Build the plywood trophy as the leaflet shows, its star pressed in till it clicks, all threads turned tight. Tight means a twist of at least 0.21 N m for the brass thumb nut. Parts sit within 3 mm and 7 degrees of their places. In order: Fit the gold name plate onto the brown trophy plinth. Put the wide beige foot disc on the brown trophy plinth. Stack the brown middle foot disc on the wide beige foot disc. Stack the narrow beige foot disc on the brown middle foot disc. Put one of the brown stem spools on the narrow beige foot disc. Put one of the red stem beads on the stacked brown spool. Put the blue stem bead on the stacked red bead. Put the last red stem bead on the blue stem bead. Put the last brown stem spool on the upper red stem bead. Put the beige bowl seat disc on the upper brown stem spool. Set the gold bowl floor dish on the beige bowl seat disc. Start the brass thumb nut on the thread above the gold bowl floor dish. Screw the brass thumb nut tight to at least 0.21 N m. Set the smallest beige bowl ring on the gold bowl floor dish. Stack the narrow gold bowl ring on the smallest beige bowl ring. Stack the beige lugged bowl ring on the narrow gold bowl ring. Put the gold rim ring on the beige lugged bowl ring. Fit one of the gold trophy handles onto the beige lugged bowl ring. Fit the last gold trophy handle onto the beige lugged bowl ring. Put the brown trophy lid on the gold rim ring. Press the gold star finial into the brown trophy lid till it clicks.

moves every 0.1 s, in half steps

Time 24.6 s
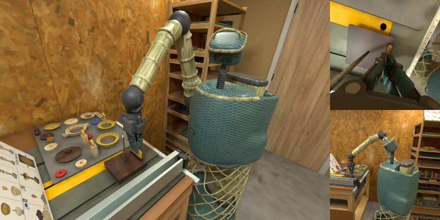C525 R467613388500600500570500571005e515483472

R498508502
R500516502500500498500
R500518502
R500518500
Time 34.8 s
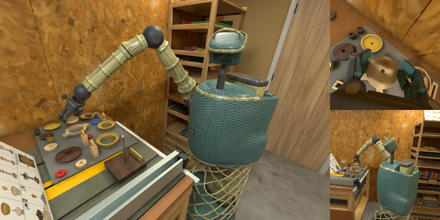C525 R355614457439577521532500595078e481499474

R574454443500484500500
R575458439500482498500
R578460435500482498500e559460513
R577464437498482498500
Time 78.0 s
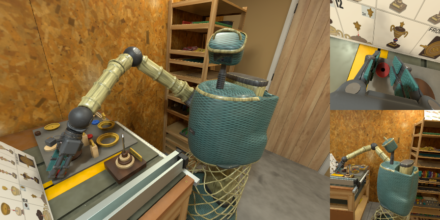C525 R393624363460584463432500574036e450526488

R512444503500498500500e508480520
R523424505500496500500e512474531
R541414511500494500500e520462537
R561414513500492500500e530454539
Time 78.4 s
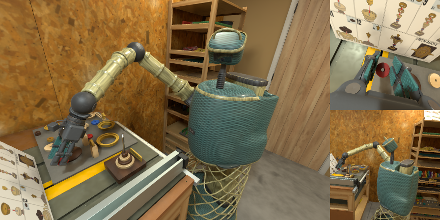C525 R400608365461584462430500571036e453520494

R575422514500492500500e532454542
R584432517500492498500e534456540
R590440518500492498500e534458540
R592444518502492500500e534460540
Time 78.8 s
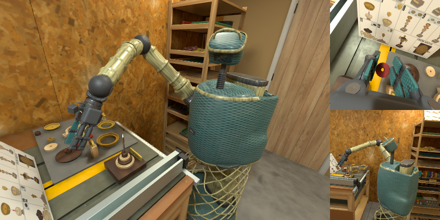C525 R418593368463584459426500567036e461510503

R596448519502490500500
R598452520500490498500
R600456522500492498500e536468539
R598458522500492498500e533472534
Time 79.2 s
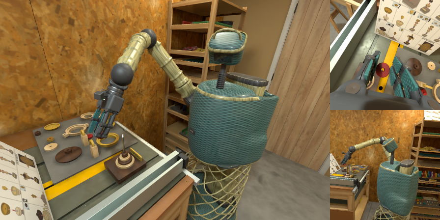C525 R439583373466584457422500562036e470501511

R594466519500492498500e534472530
R584474517e532476523
R561490511
R534504505500498498500
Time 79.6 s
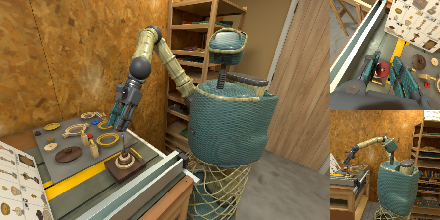C525 R454578376467584456420500560036e477496517

R514510501
hold
hold
hold
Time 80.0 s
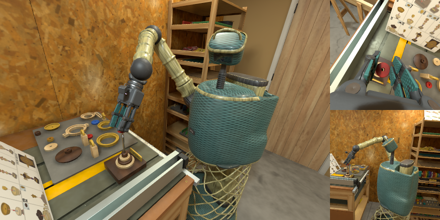C525 R456579376468584456419501559036e477495517

R500506500502500502500
R500514502
R502518500
R500516500
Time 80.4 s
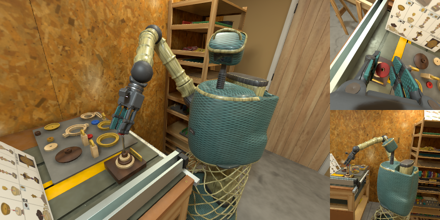C525 R456582376467584456419499559036e478495516

R500516500
R500520500
R500534500e490506488
R500550498e487508483
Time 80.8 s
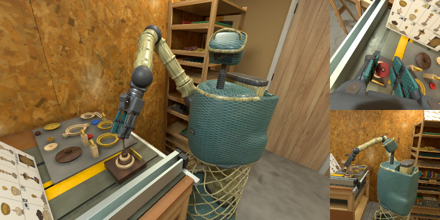C525 R456588376467584456419499559036e477495514

R500562498
R502564500502500500500
R500560500
R500554500e489508477
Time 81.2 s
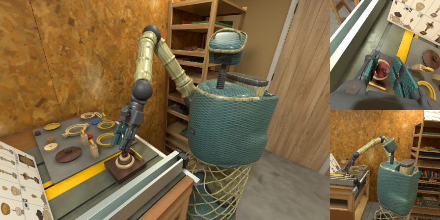C525 R456600376467584457419499559036e476496508

R500540500e489510485
R500522500e496504491
R502508500e499500496
R502502500500500500512e500498500
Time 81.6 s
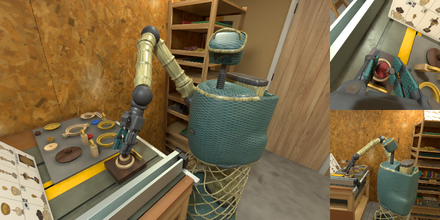C525 R456606376467584457419499559036e475497505

R500500500
hold
hold
hold
hold
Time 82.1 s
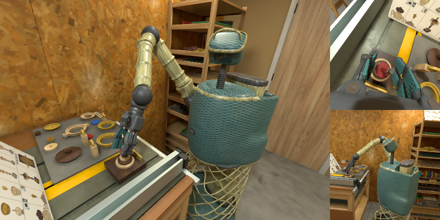C525 R456606376467584457419499559048e475497505

R503488503
R508474510
R516454522502502498500
R519436535505504497500
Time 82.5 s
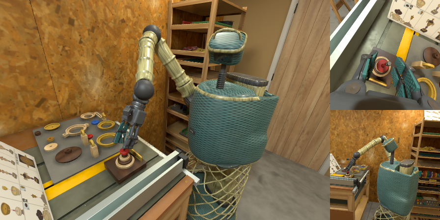C525 R458599380468585458420499560048e476496510

R520422547505508495500e520486566
R518420555508512493510e517490569
R501438562510514492500e513496562
R480462561510514492500e504504556
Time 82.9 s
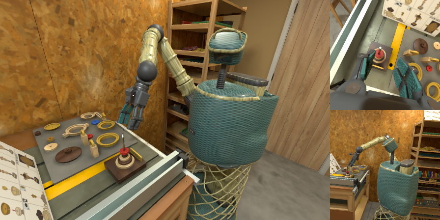C525 R460584392468588466426499567058e481493524

R457492564510514492500e491514549
R437514570510516490500e481522547
R429526572508516490500e476526544
R428528574508516490500e478526544
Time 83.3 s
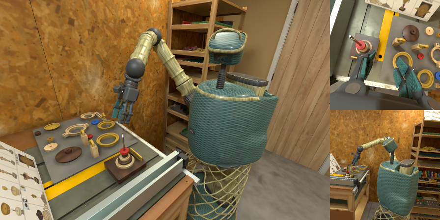C525 R446587407472592475434500575058e477498535

R428526574510518490500e479526540
R428524574510518490500e479528538
R429526572508516490500e481528539
R429526572508516490500e482528537
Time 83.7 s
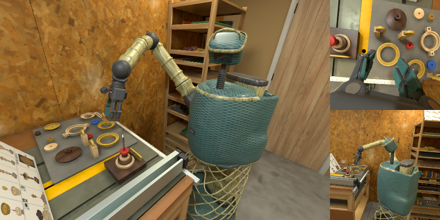C525 R433592422476596483442500582058e472504545

R428524574508518490500e482528535
R428524574508518490500e483528531
R429526572508516490500e483528529
R429526572508516490500e484530527
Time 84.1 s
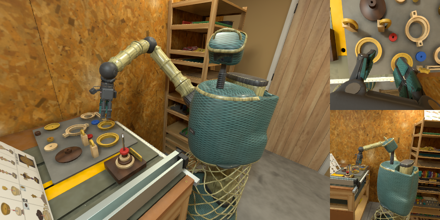C525 R415598440484598492454500589058e468511552

R429526572506516489500e484530527
R431524573506516489500e482530525
R431524573506518489500e483528521
R429524572506518489500e482530518
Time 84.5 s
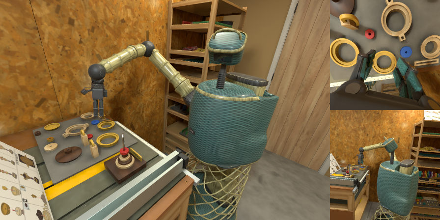C525 R400604457493600497466500594058e464518558

R429526570505516489500
R432530569505514489500
R447546554504510493500
R466558533503508497500e478532505
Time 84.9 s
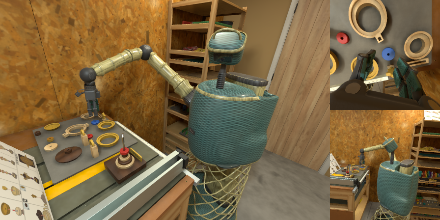C525 R386613470500600500475500597058e460524561

R484552517
R494534507
R502514500
R503502497500500500500
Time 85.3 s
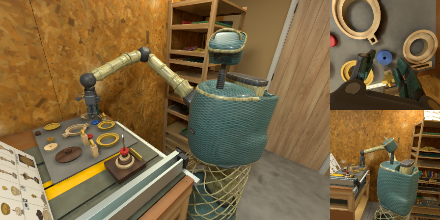C525 R385619472500600501476499597058e458528561

hold
hold
R500512498
R500524498
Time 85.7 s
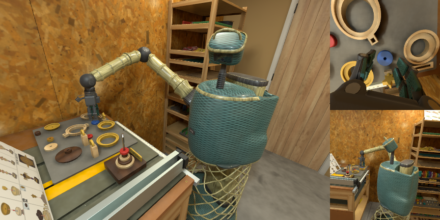C525 R385621471501600501476500597058e457528561

R500536498
R500540498
R502532500e491514502
R502520500
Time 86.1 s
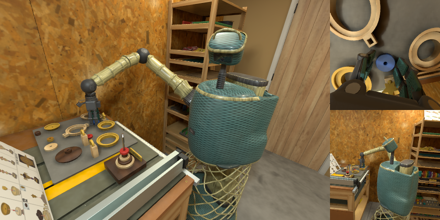C525 R385629471501600501476499597058e455531560

hold
hold
R500498498500500500460
R500498500500500500460
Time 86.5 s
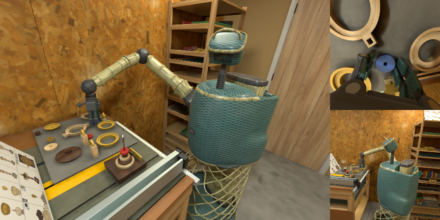C525 R385629471501600501476499597055e455531560

R500500500500500500460
R500500500500500502460
R500500498500500500490
R500500498500500500490
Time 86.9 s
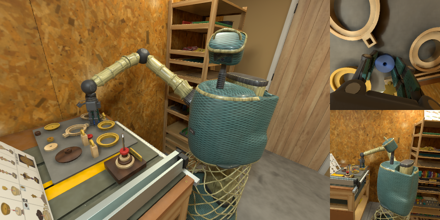C525 R385629471500600501476500597047e455531560

R500500498500500500490
hold
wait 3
R500486500
R502468498
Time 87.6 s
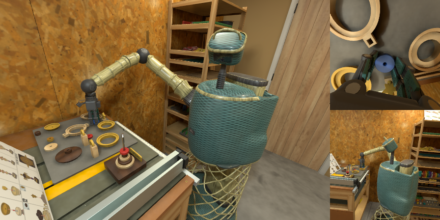C525 R385627471501600500476500597047e455531560

R508442492500498500500e514482503
R517424479502494500500e517476498
R535426454500488500500e516468483
R552442432500484500500e511466470
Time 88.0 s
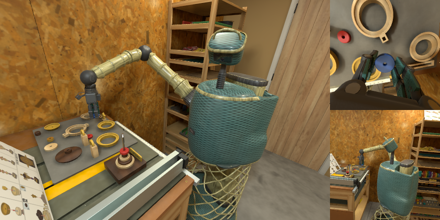C525 R390613464500600500470500595047e459525559

R563456420502482500500e506468462
R565464418500482500500e505472458
R566466416498482498500e504474456
R566466416498480498500e502476453
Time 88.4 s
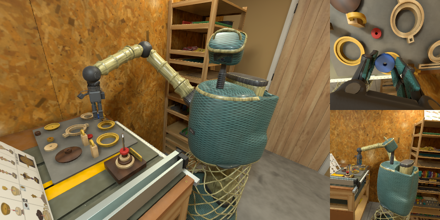C525 R404604446500600501457499590047e460519550

R566466416500480500500e503476451
R566466414500482500500e505476448
R566466414498482500500e506476446
R566466416498480498500e506478444
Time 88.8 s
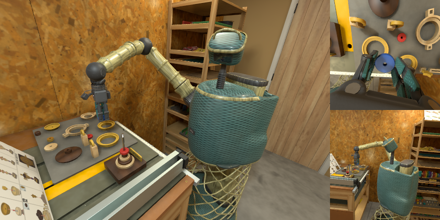C525 R419597428500600501444499583047e461513538

R565466418500482500500e507478442
R566466416500482500500e507480440
R566466414498480500500e508480438
R566466416498480498500e508482436
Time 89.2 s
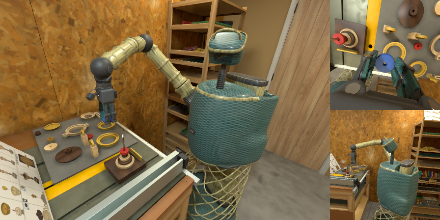C525 R433589409500600501433499574047e463508525

R565468418500482500500e510484435
R566468416500482500500e511486433
R564466416500482500500e513488433
R563468418498482500500e515488432
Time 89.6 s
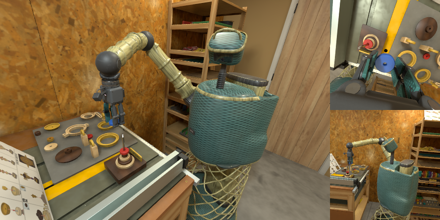C525 R447582391499600501423499564047e466504510

R562476422498486500500e515490434
R554486432498490500500e513494439
R535504454e507500459
R517516479
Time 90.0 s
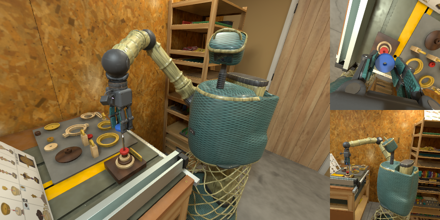C525 R457581378499600501419499559047e469503497

R505514495
hold
hold
hold
